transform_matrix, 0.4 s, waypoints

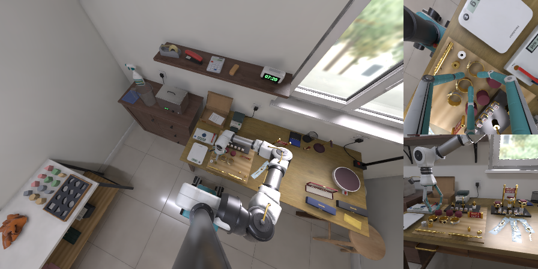R 403 22 96, 0 0 -100, 100 6 0, 37, tips 0 -25 199, 22 13 200, -21 13 199. Base. Camera 34 17 1256, 39 17 -91, 38 -92 0
matrix: -0.064 0.998 0.005 0.403 0.998 0.064 -0.004 0.022 -0.004 0.004 -1.000 0.096; gripper: 0.037; thumb: 0.000 -0.025 0.199; index: 0.022 0.013 0.200; middle: -0.021 0.013 0.199
base: 0.000 0.000 0.000

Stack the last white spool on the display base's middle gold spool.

matrix: -0.137 0.991 0.004 0.348 0.991 0.137 -0.001 0.056 -0.002 0.004 -1.000 0.055; thumb: 0.000 -0.024 0.199; index: 0.022 0.013 0.199; middle: -0.022 0.013 0.199
